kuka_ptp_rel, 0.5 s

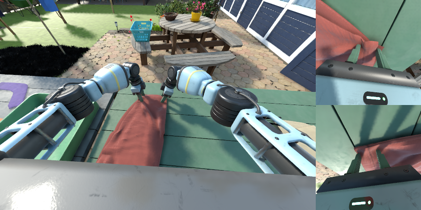R joints 99 -3 -93 29 100 -67 -60, 641 -4 818, 1 30 -95, -100 3 0, 45. L joints 95 12 -79 41 84 -78 -65, 642 135 817, -4 -18 -98, 100 -2 -3, 46. Torso joints 438. Base. Head 3 52. Camera 170 4 1342, 61 3 -79, 5 -100 0

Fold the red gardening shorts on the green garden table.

R: PTP_REL {A1 0.11, A2 1.99, A3 -0.35, A4 4.47, A5 -0.65, A6 0.56, A7 2.62}
R: GRIP(36.8)
L: PTP_REL {A1 -0.41, A2 1.55, A3 -0.09, A4 3.37, A5 -0.37, A6 -0.05, A7 1.87}
L: GRIP(36.1)
